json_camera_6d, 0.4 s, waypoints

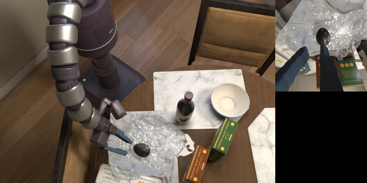R -44 221 1105, 54 51 67, 35 -86 37, 35. Camera 1229, -7 -41 -91
{"arm": {"position": [-0.044, 0.221, 1.105], "rotation": [-0.766, -0.031, 0.642, 0.345, -0.862, 0.371], "gripper": 0.035}}

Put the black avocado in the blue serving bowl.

{"arm": {"position": [-0.046, 0.238, 1.142], "rotation": [-0.764, -0.030, 0.645, 0.345, -0.863, 0.369], "gripper": 0.035}}
